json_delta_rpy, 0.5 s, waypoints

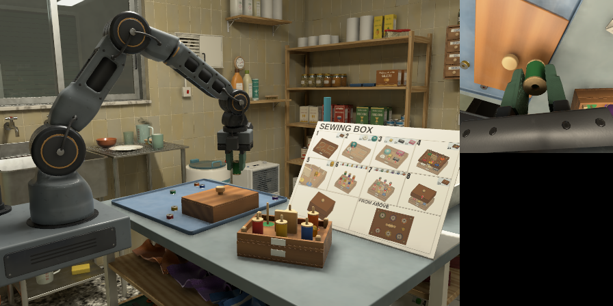R 533 -88 147, 7 5 -100, 57 -82 -1, 25. Base. Camera -229 -947 381, 64 75 -17, 76 -65 -2

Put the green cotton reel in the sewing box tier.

{"arm": {"position": {"x": -75.4, "y": -175.7, "z": 0.2}, "rotation": {"roll": -0.1, "pitch": -0.1, "yaw": 6.4}, "grip": 0.23}, "base": {"forward": 0.1, "left": 0.0, "turn_left": 0.0}}
